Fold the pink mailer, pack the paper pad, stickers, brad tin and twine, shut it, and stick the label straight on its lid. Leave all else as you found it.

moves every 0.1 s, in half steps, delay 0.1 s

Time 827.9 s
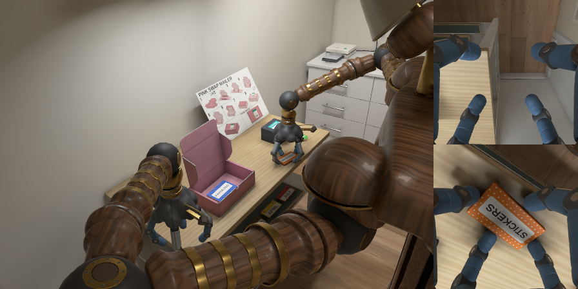C533 R564720549500600500418500442099t500442679i547500676m502560678r466500677e662615555 L461680401500600500506500400093t500556679i556500679m500444679r444500679e463589299

Ri502500500m500502500
Rt500501500i501500500m500502500
Rt500502500
Rt500504500
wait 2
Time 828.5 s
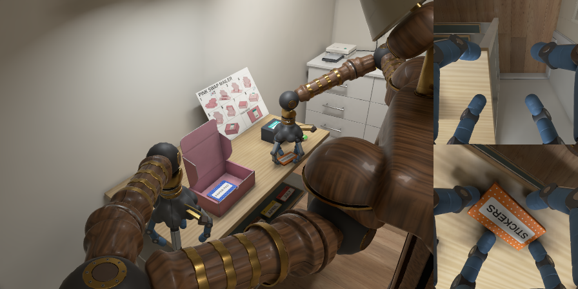C533 R564720548500600500418500442098t500444679i548500676m502562678r466500677e662615555 L461680401500600500506500400093t500556679i556500679m500444679r444500679e463589299

hold
Rt500502500i503500502m499499500r499500501
Rt500505500i500500502m498496500r502500501
Rt500501500m499501501
Rt500499500i497500501r503500501
Ri497500501r504500501
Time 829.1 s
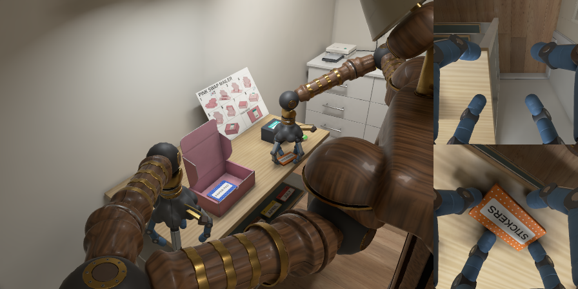C533 R564720549500600500418500442098t500445679i548500678m500563679r467500679e662615555 L461680401500600500506500400093t500556679i556500679m500444679r444500679e463589299

Ri496500501r500499500
Ri495500500r499500500
Ri495500500
Ri494500500
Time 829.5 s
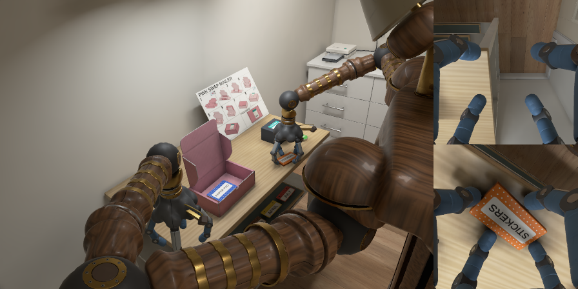C533 R564720548500600500418500442099t500444679i544500679m500563679r467500679e662615555 L461680401500600500506500400093t500556679i556500679m500444679r444500679e463589299

Ri495500500
Ri495500500
Ri494500500
Ri498500500
Rt500504499i495500498m500494499r506500498
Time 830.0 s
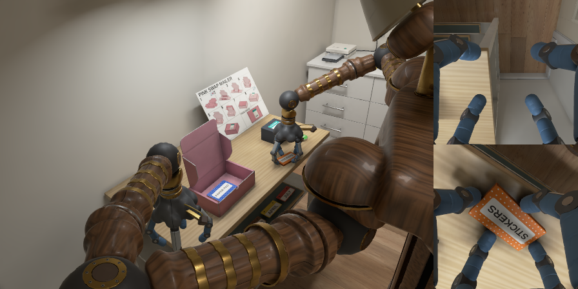C533 R564720548500600500418500442098t500445679i538500679m500563679r466500679e662615555 L461680401500600500506500400093t500556679i556500679m500444679r444500679e463589299

Rt500508498i491500496m500489498r511500496
Rt500510497i487500494m500485497r515500493
Rt500509498r514500494
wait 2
R501468499
R501436499
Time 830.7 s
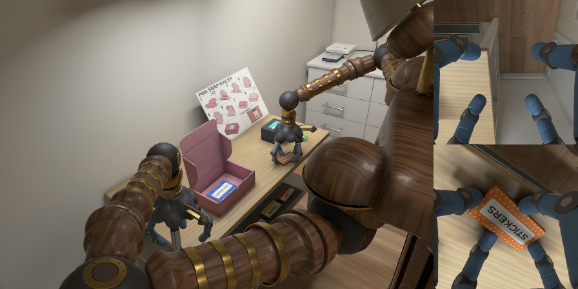C533 R564719548500600500418500442094t500447678i537500678m500561678r468500678e663613555 L461680401500600500506500400093t500556679i556500679m500444679r444500679e463589299

R501412499e510448491
R500404497e506442489
R491404487500504500500e495444491
R476414473500508500500e476454497
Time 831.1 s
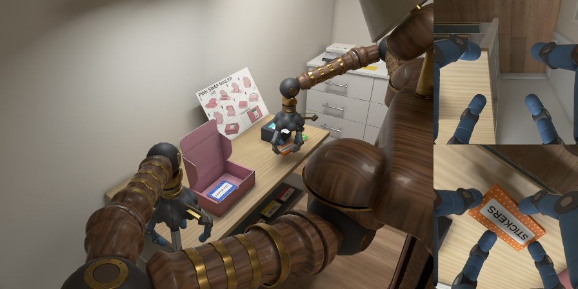C533 R564700548500600501418500443094t500447678i537500678m500561678r468500678e665601552 L461680401500600500506500400093t500556679i556500679m500444679r444500679e463589299

R456444451499512499500e450468507
R438474432497516500500e424482514
R430494423499520501500e410492516
R431498422500520500500e406494514
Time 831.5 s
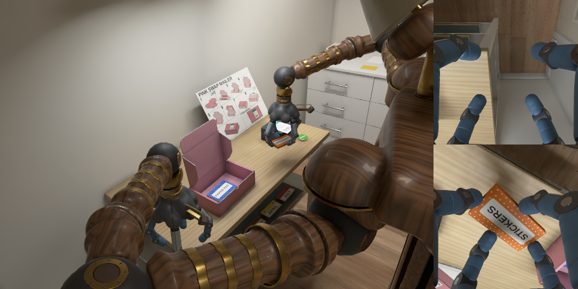C533 R553690537500600500412500452094t500447678i537500678m500561678r468500678e651596554 L461680401500600500506500400093t500556679i556500679m500444679r444500679e463589299

R433498421500520500500e403498511
R433498421499520501500e405500507
R433500421499520501500e401502502
R433500424499520501500e398502496
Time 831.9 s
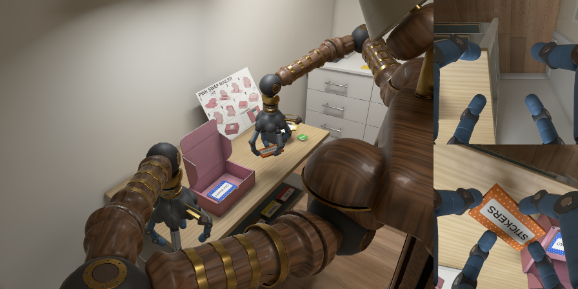C533 R538690520500600500406500466094t500447678i537500678m500561678r468500678e629594556 L461680401500600500506500400093t500556679i556500679m500444679r444500679e463589299

R433498424499520501500e400502492
R434498422499518501500e400502487
R431498425501518501500e399504482
R428500433501518501500e399508477
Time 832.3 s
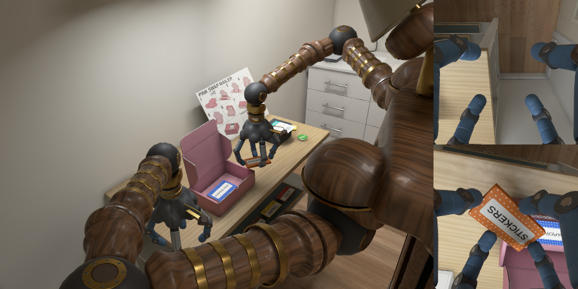C533 R522690503501600500402501481094t500447678i537500678m500561678r468500678e607594552 L461680401500600500506500400093t500556679i556500679m500444679r444500679e463589299

R417500451501514504500e405510474
R408502472502510506500e417514475
R405506496504506507500e428516476
R410518513504502507500e439524479
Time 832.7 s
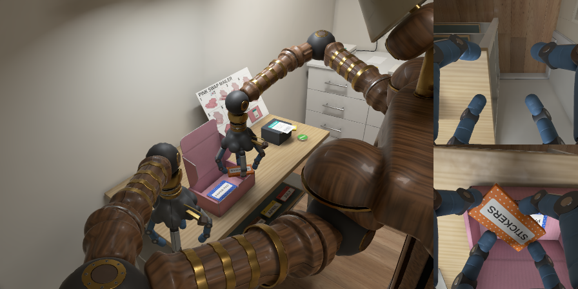C533 R503691493499600502400499491094t500447678i537500678m500561678r468500678e587596546 L460680401500600500506500400093t500556679i556500679m500444679r444500679e463589299

R434546519502500506500e455538489
R461574516e466554495
R484586512e475560498
R494582508499498501500e486552502
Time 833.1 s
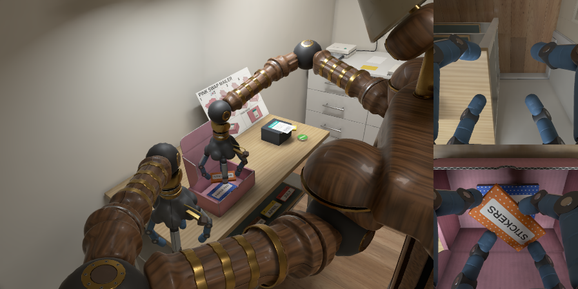C533 R489703496497600503400497491094t500447678i537500678m500561678r468500678e579606544 L460680401500600500506500400093t500556679i556500679m500444679r444500679e463589299

R499562508i489501496
R501540504500500500500
R503520503
R503504500500500500500
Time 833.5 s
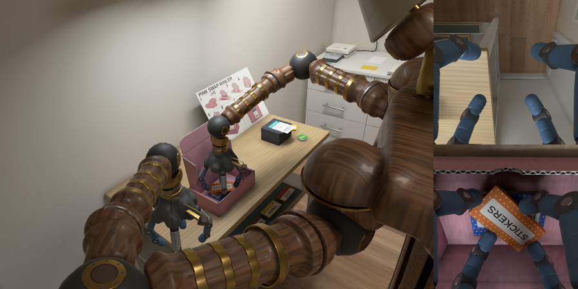C533 R489715497498600503400498491094t500447678i537500678m500561678r468500678e577612544 L461680401500600500506500400093t500556679i556500679m500444679r444500679e463589299

R503498500
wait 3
Rt500504499i494500498m500493499r507500497
Rt500499500i499500500m500499500r501500500
Ri501500500m500501500r499500500
Rt500499500i502500500m500502500r498500500
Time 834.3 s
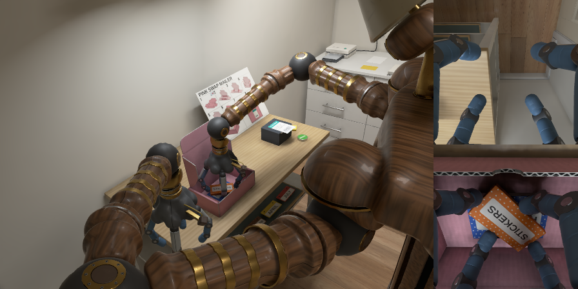C533 R489716498498600503400498491097t500445679i538500679m501562679r467500679e577612544 L460680401500600500506500400093t500556679i556500679m500444679r444500679e463589299

Rt500498500i502500500m500502500r498500500
Rt500497500i503500500m500503500r497500500
Rt500491500i513500500m500508500r487500500
Rt500490500i521500500m500510500r480500500
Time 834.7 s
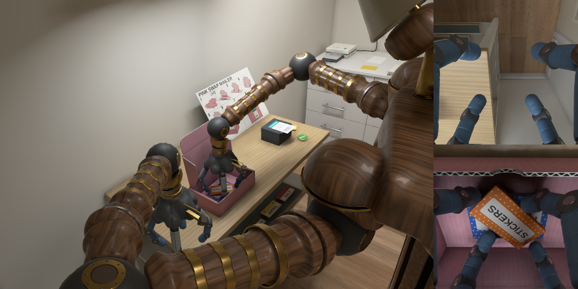C533 R489716498497600503400498491104t500442679i543500679m501566679r462500679e577612544 L461680401500600500506500400093t500556679i556500679m500444679r444500679e463589299

Rt500494500i519500500m500507500r476500500
Rt500499500m500502500
Rt500503500m500498500r490500500
Rm499496500
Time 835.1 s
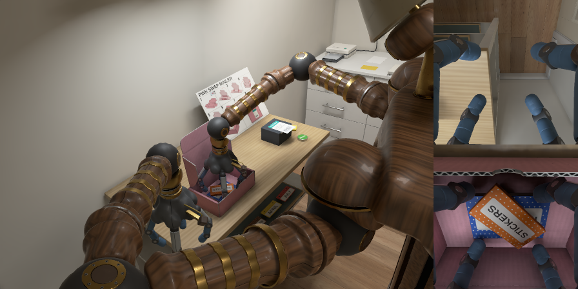C533 R489716498497600503400498491115t500436679i561500679m501572679r440500679e577612544 L461680401500600500506500400093t500556679i556500679m500444679r444500679e463589299

R504480499500500503500m499495500
R507446496501500504500m500495500e507466499
R512418495504502504500i501500500m500495500
R518406490m500495500
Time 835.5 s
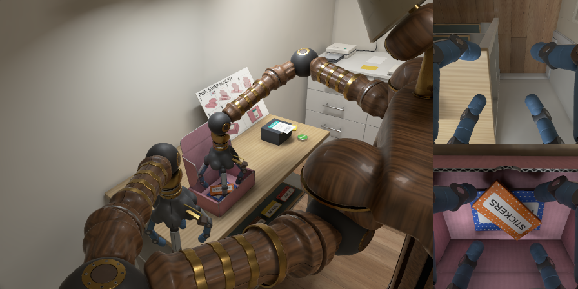C533 R489706497495600504400495491108t500438679i561500679m500566679r438500679e580605545 L460680401500600500506500400093t500556679i556500679m500444679r444500679e463589299

R535418482m500496500e527450503
R562442477e535456506
R582462473e546466513
R593474469e550474514
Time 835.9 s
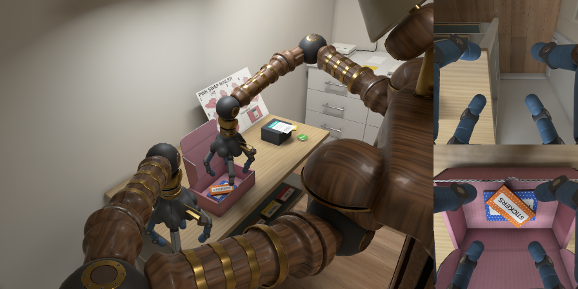C533 R501692492494600505400495492105t500438679i562500679m500563679r438500679e588595546 L460680401500600500506500400093t500556679i556500679m500444679r444500679e463589299

R590484493499496499500t500505500i494500500m500495500r506500500e563480519
R583496536499492499500t500511500i489500500m500489500r511500500e578494525
R576502569499490499500t500511500i489500500m500488500r511500500e595502529
R576504577497490497500t500503500i496500499m500495499r505500499e600506526
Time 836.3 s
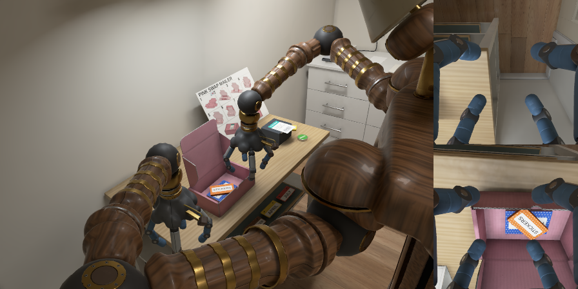C533 R519690498494600504401495487087t500447679i553500679m500554679r447500679e606592552 L461680401500600500506500400093t500556679i556500679m500444679r444500679e463589299

R575504576499488496500t500501500i499500500m500499500r502500500e598506520
R573502574500488497500t500501500i499500500m500499500r502500500e595506514
R573502574500490497500t500505499i493500499m500493499r507500499e597506510
R573504574500490497500t500501500i498500500m500499500r501500500e597504505
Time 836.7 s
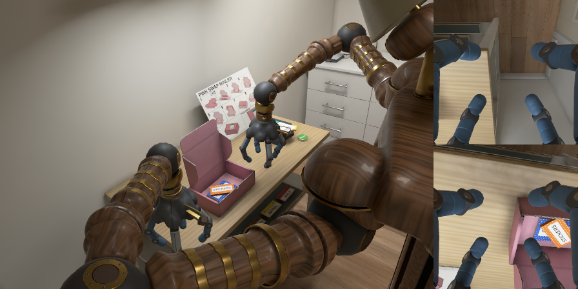C533 R535691514495600503402496478082t500450678i551500679m500551678r451500679e629592555 L461680401500600500506500400093t500556679i556500679m500444679r444500679e463589299

R573504574500488497500t500501500i498500500m500498500r503500500e596508500
R575502576500488497500t500499501i501500501m500501501r497500501e594506495
R575502576500490497500e590504490
R573504574500490497500r498500500e584504487
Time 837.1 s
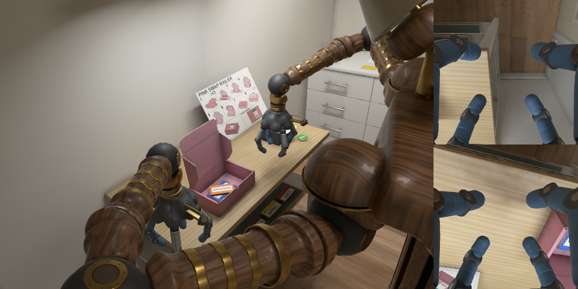C533 R551692531496600502405497470080t500450679i550500679m500550679r451500679e651594554 L461680401500600500506500400093t500556679i556500679m500444679r444500679e463589299

R572504573499490499500e582506484
R572502573499490499500e576506481
R573502574501488499500e569508479
R573502574501488499500e567512479
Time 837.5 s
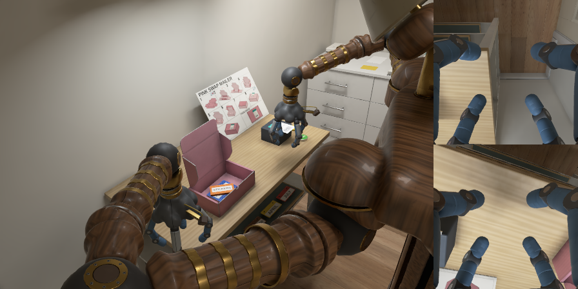C533 R567693547497600501408498461080t500450679i550500679m500550679r450500679e670595549 L461680401500600500506500400093t500556679i556500679m500444679r444500679e463589299

R573502574500490497500e561510478
R572502573500490497500e555508478
R572502573501490499500e550508478
R572502573501488499500e541508480
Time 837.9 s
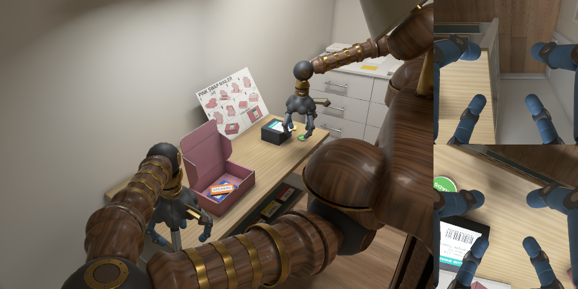C533 R582693564498600500411498454080t500450679i550500679m500550679r450500679e683597544 L461680401500600500506500400093t500556679i556500679m500444679r444500679e463589299

R572502573500488497500e539510481
R572502573500490497500e534512484
R572502573500490497500e529512485
R572502573501490499500e523512487
